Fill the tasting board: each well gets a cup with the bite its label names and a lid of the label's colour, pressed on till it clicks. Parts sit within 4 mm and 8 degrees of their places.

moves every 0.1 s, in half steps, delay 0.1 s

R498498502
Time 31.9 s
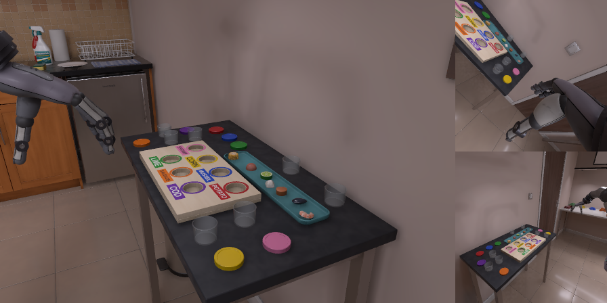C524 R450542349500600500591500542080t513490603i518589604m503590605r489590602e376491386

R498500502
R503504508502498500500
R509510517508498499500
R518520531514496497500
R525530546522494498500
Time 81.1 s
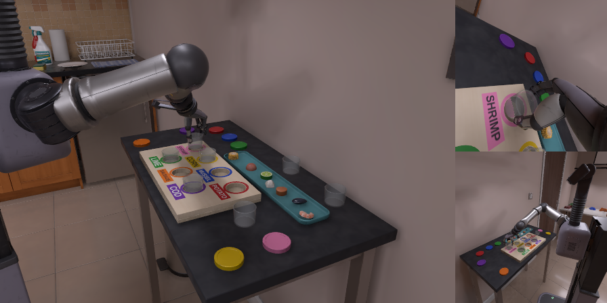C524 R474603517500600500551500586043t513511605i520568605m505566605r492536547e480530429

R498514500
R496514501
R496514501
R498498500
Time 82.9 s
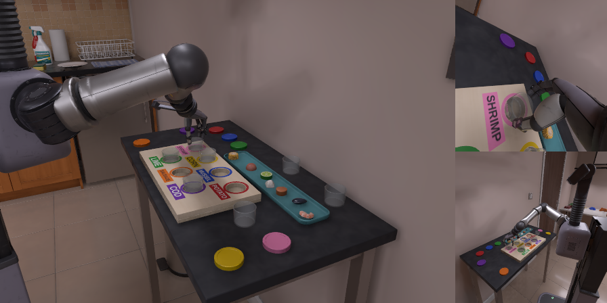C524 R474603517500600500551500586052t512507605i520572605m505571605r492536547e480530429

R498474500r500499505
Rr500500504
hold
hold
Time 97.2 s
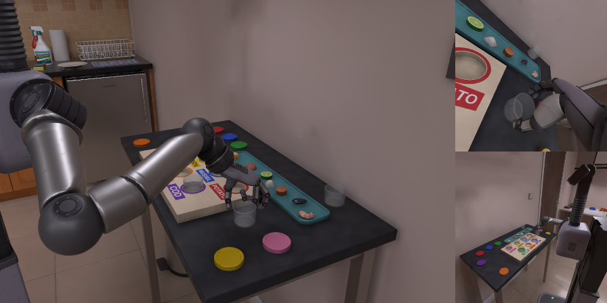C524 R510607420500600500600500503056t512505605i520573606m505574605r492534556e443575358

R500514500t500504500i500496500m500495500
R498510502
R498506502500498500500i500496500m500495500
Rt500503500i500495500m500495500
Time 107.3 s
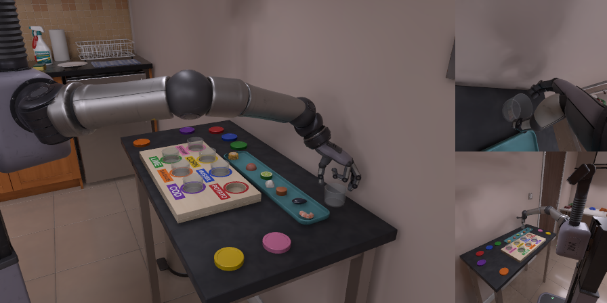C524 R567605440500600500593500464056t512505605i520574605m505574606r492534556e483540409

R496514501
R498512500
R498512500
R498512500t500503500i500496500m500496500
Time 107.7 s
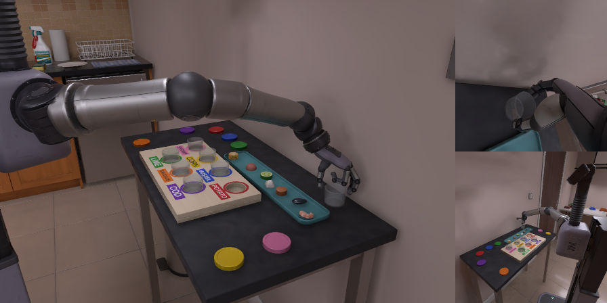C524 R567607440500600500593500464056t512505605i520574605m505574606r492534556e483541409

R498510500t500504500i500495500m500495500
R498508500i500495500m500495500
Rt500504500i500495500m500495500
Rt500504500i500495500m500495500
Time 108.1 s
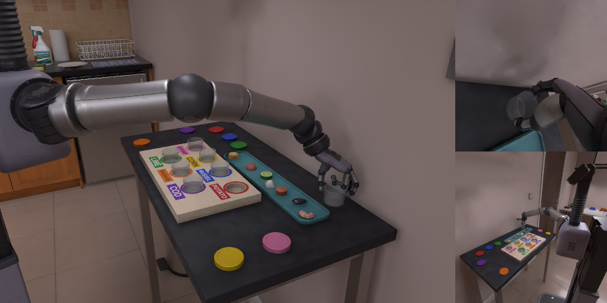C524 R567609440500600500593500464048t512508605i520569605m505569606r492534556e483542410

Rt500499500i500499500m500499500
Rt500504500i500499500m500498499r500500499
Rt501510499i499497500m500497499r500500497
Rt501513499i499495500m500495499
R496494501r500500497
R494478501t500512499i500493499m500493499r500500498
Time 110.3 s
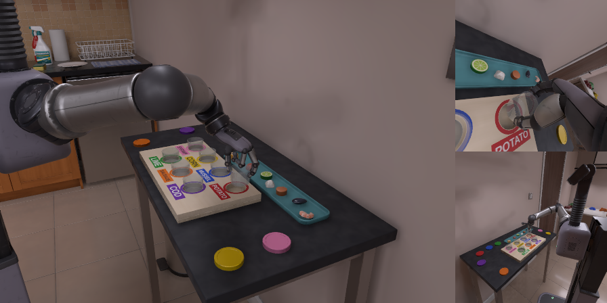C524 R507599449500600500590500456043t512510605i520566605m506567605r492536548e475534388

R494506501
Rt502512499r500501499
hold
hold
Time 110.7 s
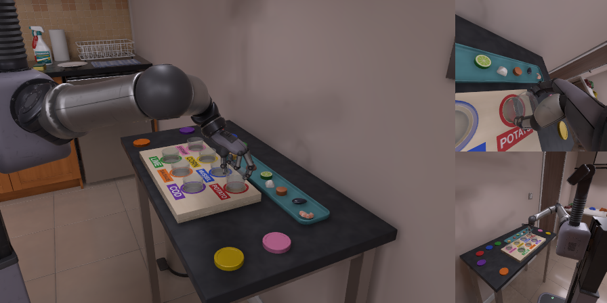C524 R505601449500600500589500455043t512510605i520566605m506567605r492536547e475534388

hold
hold
R498500500
R498504502t500513499
R498510502
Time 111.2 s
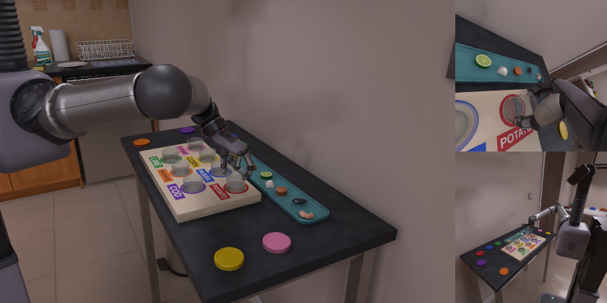C524 R505601449500600499590500455043t513510605i520566605m506566605r492536547e475534388

R498512502
R498514500
R498514500
R498514500
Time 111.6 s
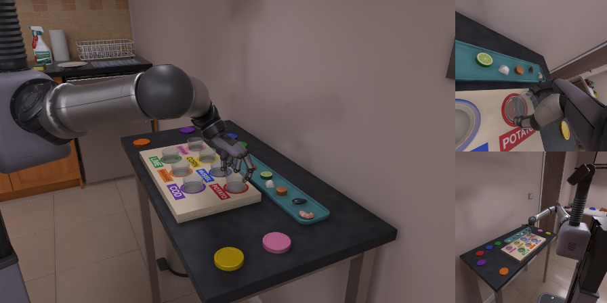C524 R505603449500600499590500455043t513510605i520566605m506567605r492536547e476534389

R498514502
R498514502
R498512500
R498508500
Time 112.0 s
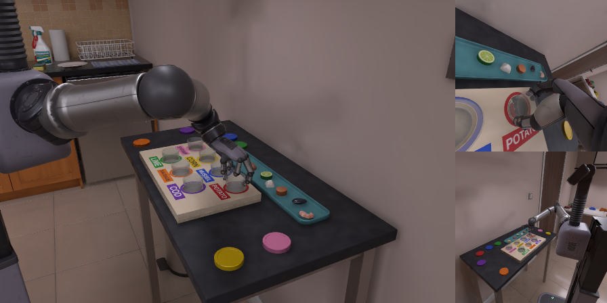C524 R505606449500600499589500455043t513510605i520566605m506567605r492536547e476534390

hold
hold
Rt499511499i499495500m500495499
R498498500t500504500i500498500m500498500
R498496500t500499500i500501500m500501500
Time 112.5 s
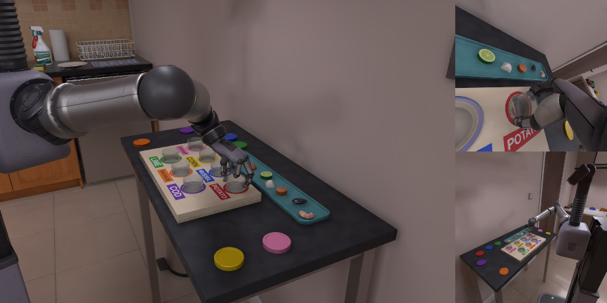C524 R505606449500600500589500455044t513510605i520566605m506567605r492536547e476534390

R498492500t500498500i500502500m500502500
R498482502t500497500i500503500m500503500
R498472502t500496500i500504500m500504500
R498466502t500495500i500506500m500506500r500499503
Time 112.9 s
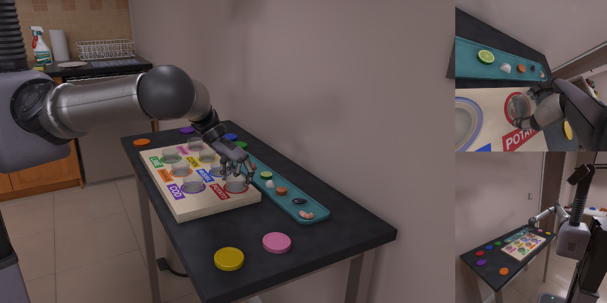C524 R505605449500600500589500455048t513508605i520569606m506569606r492536547e476534390

R498466500t500497500r500498505
R498476500r500498506
R498486500r500499505
hold
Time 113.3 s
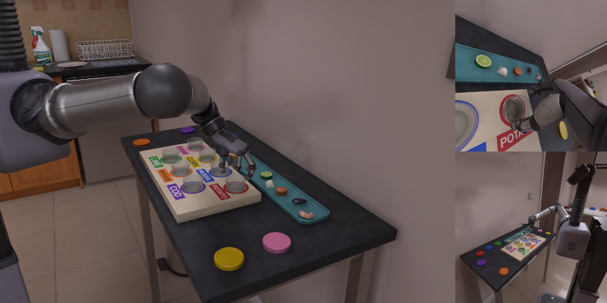C524 R505600449500600500589500455058t513503605i520574606m506575606r492534552e475533388

Rr500500502
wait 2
R498492500
R498484500
R498480502
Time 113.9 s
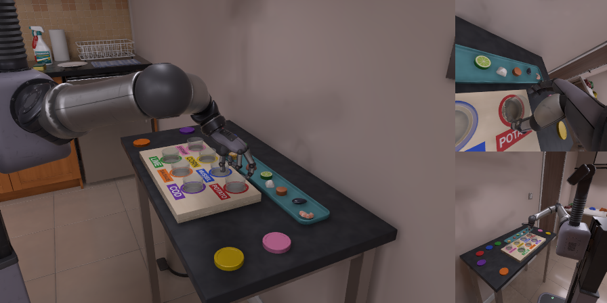C524 R505600449500600499590500455058t513503605i520574606m506575606r492534555e475533388

R498480502
hold
hold
hold
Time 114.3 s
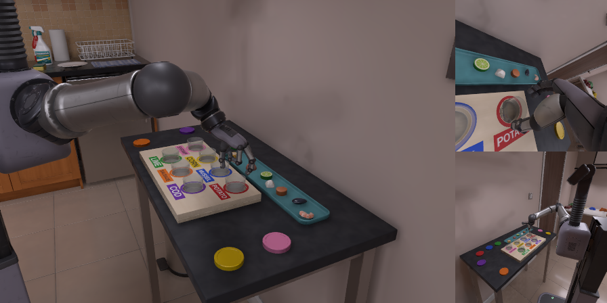C524 R505597449500600500590500455058t513503605i520574606m506575606r492534555e475532388

hold
R498498500
Rt500499500i499502500m499495499
Rt500495500i497507500m499481492
Rt500490499i494512499m499469477
Rt500488498i494512498m500469466
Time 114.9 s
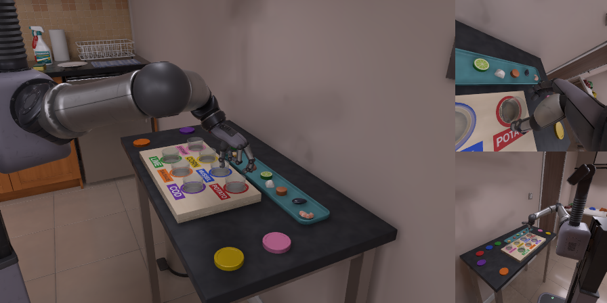C524 R505597449500600499589500455057t513500605i518579606m505561601r492534555e475532388

Ri498507498m499482469
Rt500495499i498503499m501493480
Ri498501500m501498494
Rm501500496
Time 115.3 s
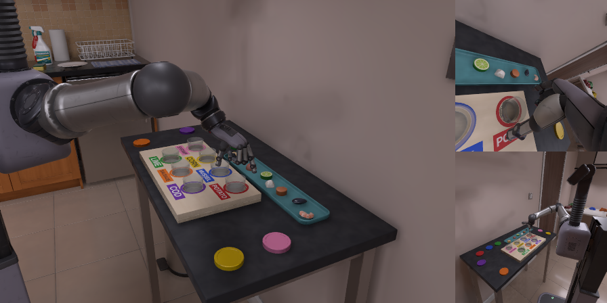C524 R505597449500600499589500455060t513490603i514589604m505537565r492534555e475532388

Rm500500498
R502498502t500509501i500496501
R523498502500498500500t500517501i500489501e502508498
R547498501500496498500i500488501
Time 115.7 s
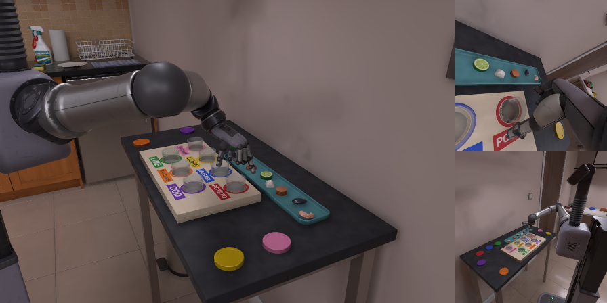C524 R506597449500600499590500455053t513494604i513585605m505537563r492534555e475532388

R584500503500494498500t500513500i500490499
R615502505502490498500t500507500i500491499
R631516504502488500500t500507500i500490500
R629534505502488500500t500505500i500497500m500500499
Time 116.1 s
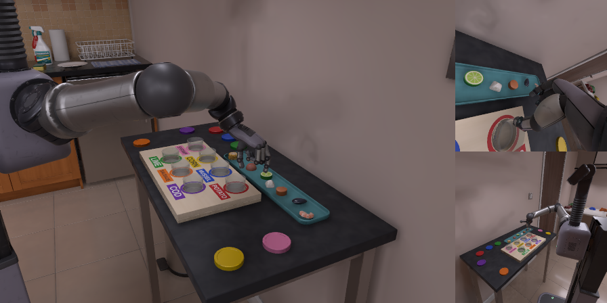C524 R519597450500600500591500459031t513510604i513570605m505537563r492534555e476533389

R598554502500490498500t500509499i500495500m500500498r500500499
R564564502500492498500t500498500i500499500m500500499r500500501
R531556502t500501500i500494500r500499500
R510540500t500498500i500499500m500500501r500500501
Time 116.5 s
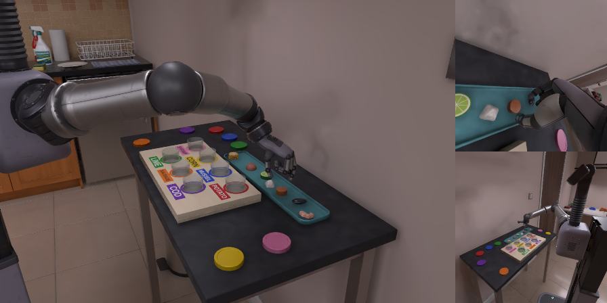C524 R534605450500600500593500464024t513514604i513565605m505537561r492534555e478534395

R502522502t500505500i500496500
Rt500500501i500501500
Rt500499500
R498500500t500498500
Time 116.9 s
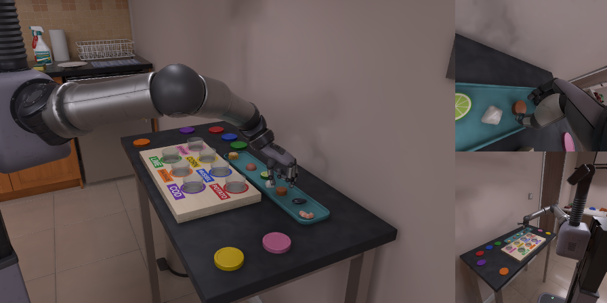C524 R535609450500600500593500464021t513516605i513563605m505537562r492534556e479535397

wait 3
R498500500
R496504501500498500500
R496508501
R496510501
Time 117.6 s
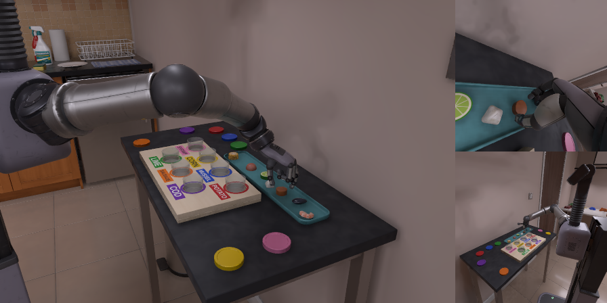C524 R535610450500600500593500464023t513514604i513564605m505537562r492534556e479535397

R496512501
R498512500
R498514500
R498514500
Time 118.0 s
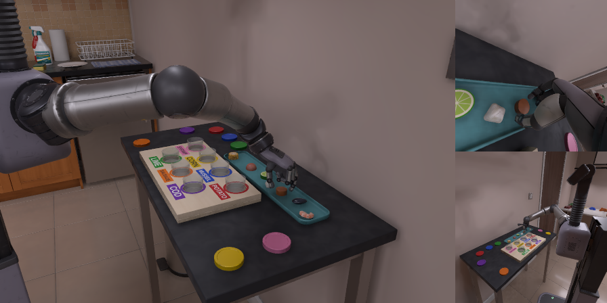C524 R535612450500600500594500465023t513514604i513564605m505537562r492534556e480536398

R498512500
hold
R498502500
hold
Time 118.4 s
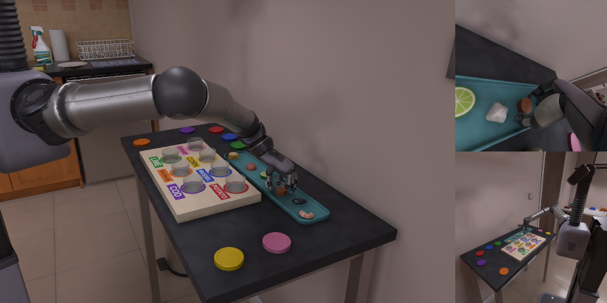C524 R535614450500600500594500465023t513514604i513564605m505537562r492534556e480537398

Rt500505500i500495500
hold
Rt500505500i500495500
Rt500504500i500495500
Rt500504500i500495500
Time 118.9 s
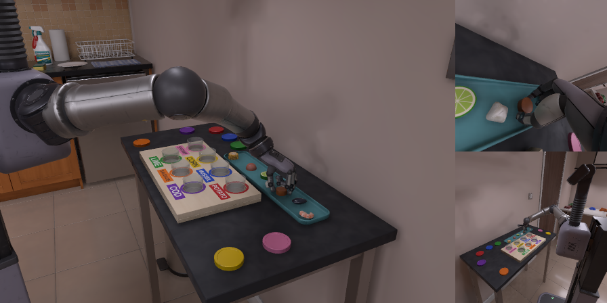C524 R535614450500600500594500465017t513519604i513560605m505537562r492534556e480537398

Rt500499500i500497500
Rt500503499i500496499m500500499r500500499
Rt500504499m500500498r500500497
Rt500506499i500495499m500500497
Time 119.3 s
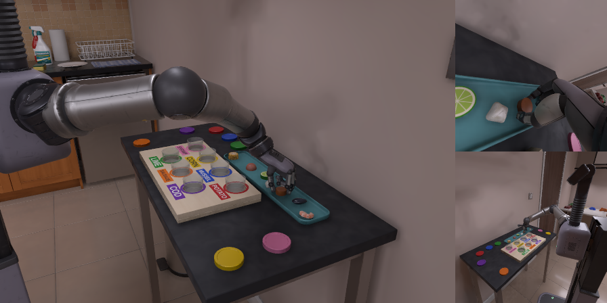C524 R535614450500600500594500465015t513519604i513558606m505537562r492534555e480537398

hold
Rm500500497r500500498
hold
hold
R496478501
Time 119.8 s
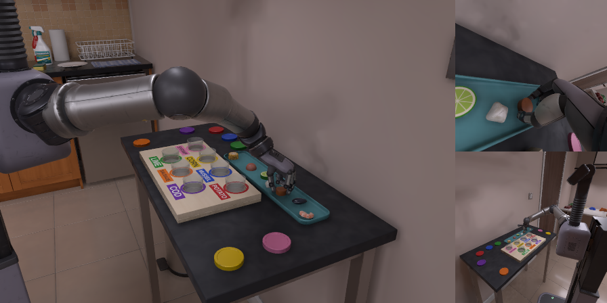C524 R535614450500600500594500465014t512521604i512557605m505537558r492534552e480537398

R491454504500502500500
R467428510
R439416520500504500500
R406426530500506500500e488480480
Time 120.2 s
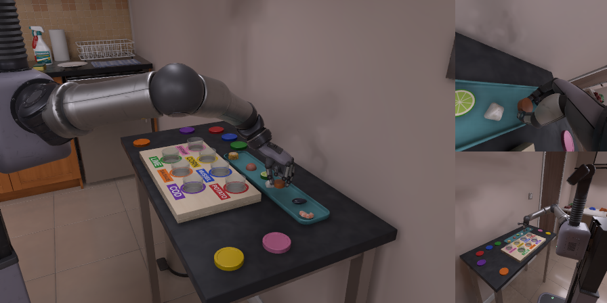C524 R533607451500600500593500464014t512521604i512557605m505537557r492534551e479535397

R385446538
R372468542500506500500
R364484546500506500500
R362492546500506500500
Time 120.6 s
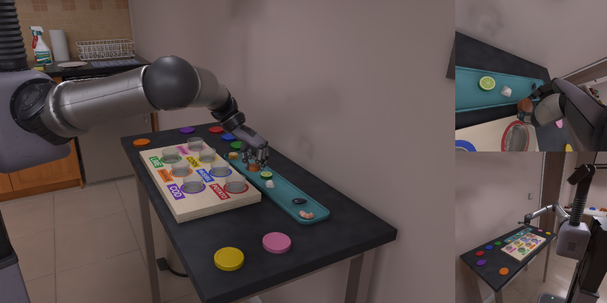C524 R515599457500600500592500461014t512521604i512557605m505537557r492534551e478531395

R360498544
R360500544498506500500
R360500544
R360498546500506500500
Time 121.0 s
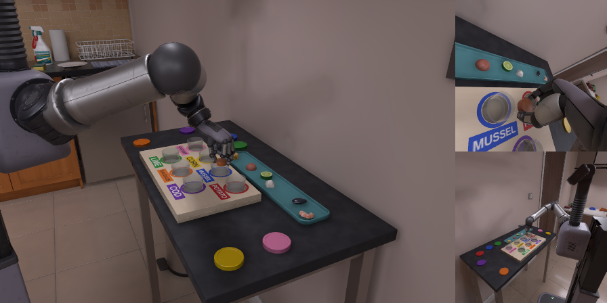C524 R496599463501600500591500459014t512521604i512557605m505537557r492534551e478527402

R364500544500506500500e500480598
R381502538
R402504530
R437508520500502502500
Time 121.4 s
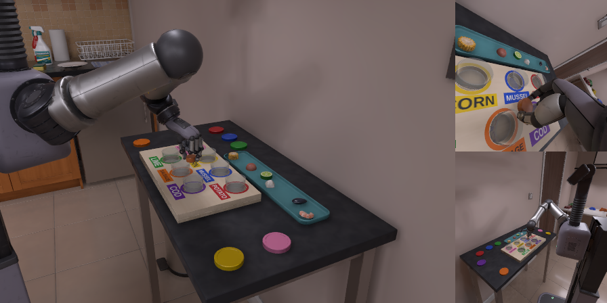C524 R473599471501600500590499456014t512521604i512557605m505537557r492534551e478523418

R465512510
hold
hold
hold
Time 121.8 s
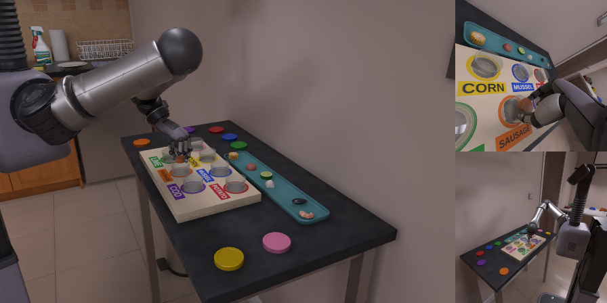C524 R467600472500600500590500455014t512521604i512557605m505537557r492534551e478523425

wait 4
R498502502
R498504502
hold
R498502500
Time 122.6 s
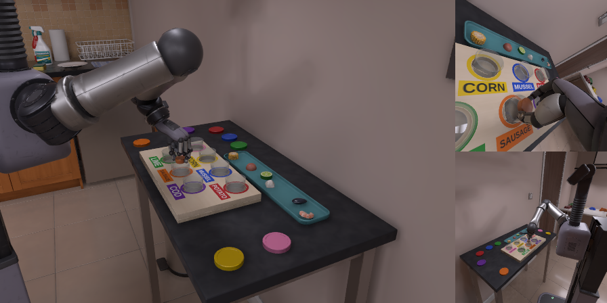C524 R467601472500600500590500456014t512521604i512557605m505537557r492534551e478523425

hold
R498500500
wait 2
Rt500502500i500498500
Rt500501500i500499500
Rt500498500i500501500
Rt500497500i500503500
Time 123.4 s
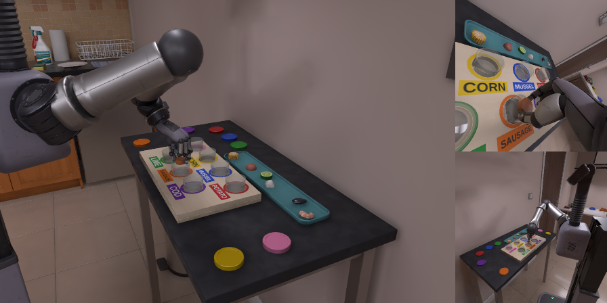C524 R467601472500600500590500455014t512520604i512558606m505537557r492534551e478523425

Rt500496500i500504500
Ri500504500
Rt500499500m500500502r500500502
Rm500500504r500500503
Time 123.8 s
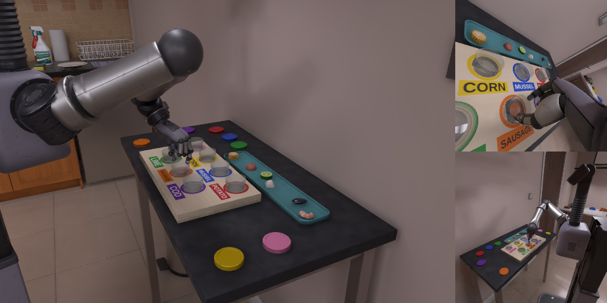C524 R467601472500600500590500456020t512516604i512562606m505537557r492534551e478523425

Rr500500503
Rr500500502
Rm500500502
hold
Rm500500501
hold
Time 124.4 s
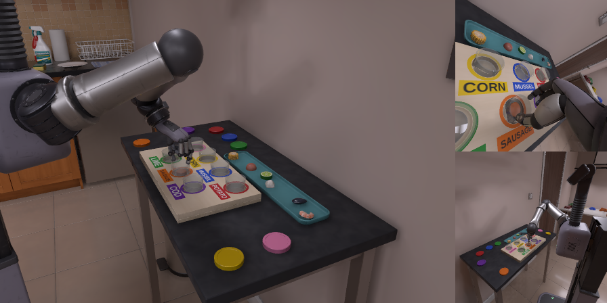C524 R467601472500600500590500456020t512516604i512563606m505536562r492534555e478523425

hold
R522488522500496500500t500492500i500507500
R549478546500492500500t500489500i500510500
R576478567500490500500
R588486579500488500500
R595494584500486500500
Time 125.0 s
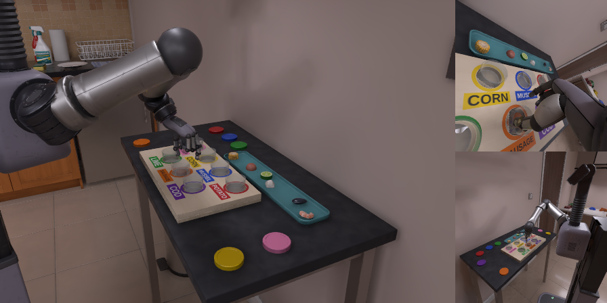C524 R473599478500600500591500458034t512507605i512572606m505536562r492534555e478523426

R597496586500486498500
R599498585500486498500
R599500585500486498500
R597510586500486498500
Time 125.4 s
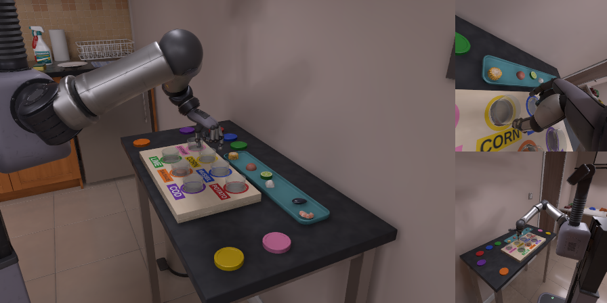C524 R489599491500600500594500465036t512506604i512573606m505536562r492534555e477524431

R592522581502486498500e498540555
R571538564502488500500e501548549
R549550544502490500500
R525546524
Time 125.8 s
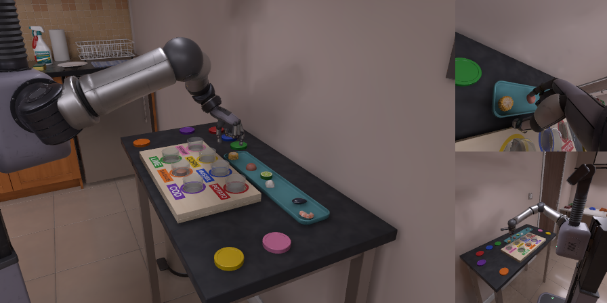C524 R502601503500600499596500471036t512506604i512573606m505536562r492534555e477529440

R510534510
hold
hold
hold
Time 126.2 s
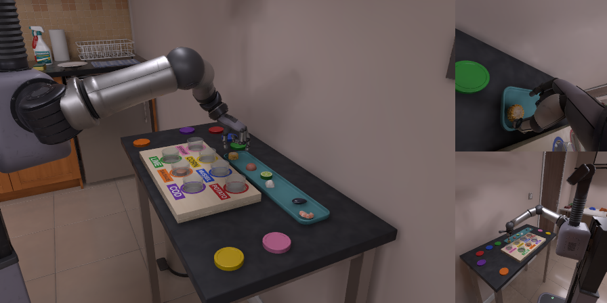C524 R507608507500600500597500474036t512506604i512573606m505536562r492534555e477534443

hold
hold
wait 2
R496500499500506500500
R495502495500516500500
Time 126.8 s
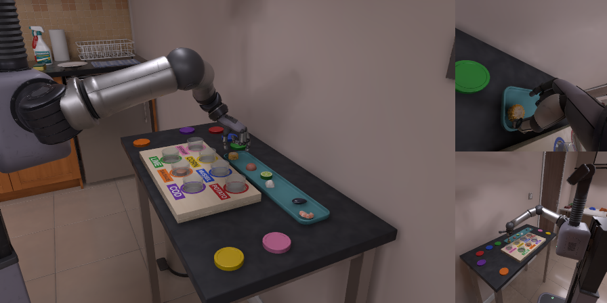C524 R507608507500600500597500474036t512506604i512573606m505536562r492534555e477534443

R493506493500520500500
R495508495500516498500
R496512499
R498512498
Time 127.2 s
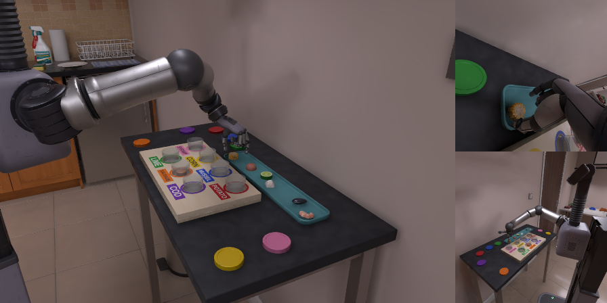C524 R506609506500600500594500466036t512506604i512573606m505536562r492534555e477535444

R498512498
R498512498
R500510500
R506506497
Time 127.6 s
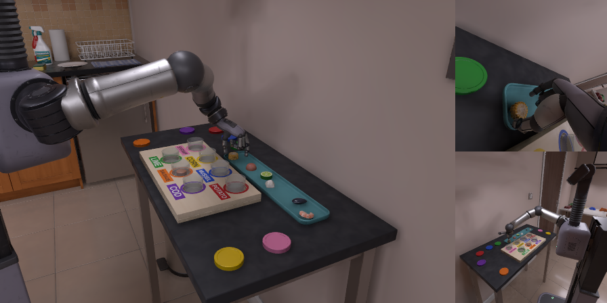C524 R506611506501600500594500465036t512506604i512573606m505536562r492534555e477536445

R509500496
R511498494
R513498494
R513498495
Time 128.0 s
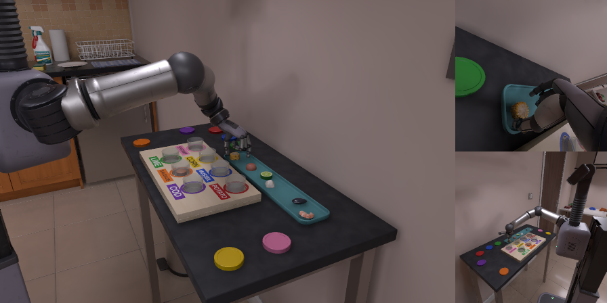C524 R508612505500600500594500465036t512506604i512573606m505536562r492534555e477537445

R513498495
R513498495
R513498494
R509498496
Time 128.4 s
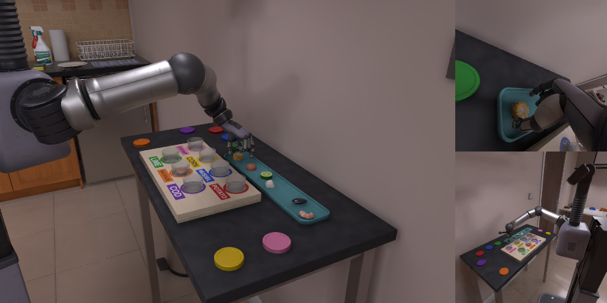C524 R510612505500600500594500465036t512506604i512573606m505536562r492534555e477537444

R506498497
R500496500
R498492500
R494488501
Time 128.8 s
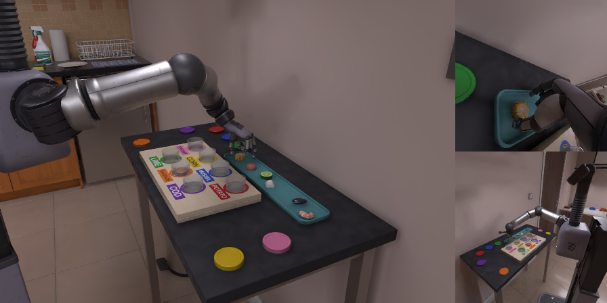C524 R512612504500600500594500465036t512506604i512573606m505536562r492534555e477537444

R494488501
hold
hold
hold
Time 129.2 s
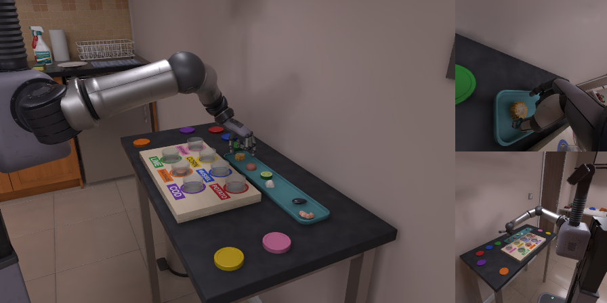C524 R511611504501600500594500465036t512506604i512573606m505536562r492534555e477536444

R496484501t500504500i500498500
R492472501t500506500i500497500
R487474505
R483488507i500497500
R485500507i500497500
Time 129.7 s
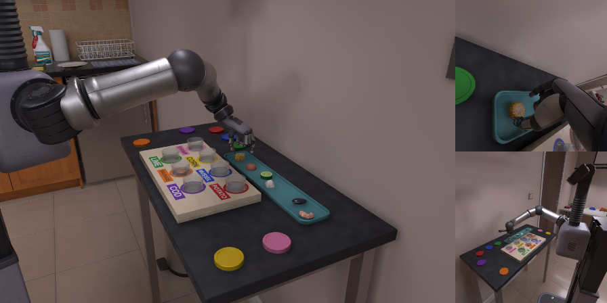C524 R511608504501600500594499465030t512510605i512571606m505536562r492534555e477535443

R491506504t500501500i500499500
Rt501507499i501494499m500500498r500500499
R496502501t500501500i500498500m500501500r500500501
Rt500499500m500500501
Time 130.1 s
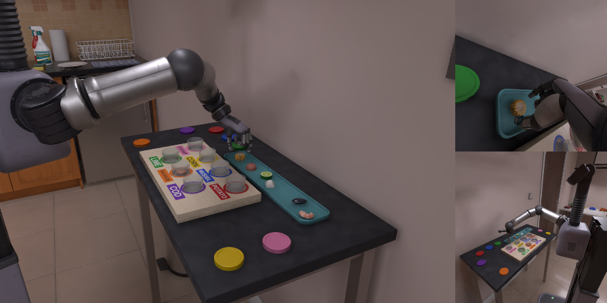C524 R509608505501600500594500465026t512513604i513567605m505536562r492534555e477535444

Rm500500501r500500501
Ri500501500
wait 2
R498500500
R498504500500500502500
R500508500
R500512500
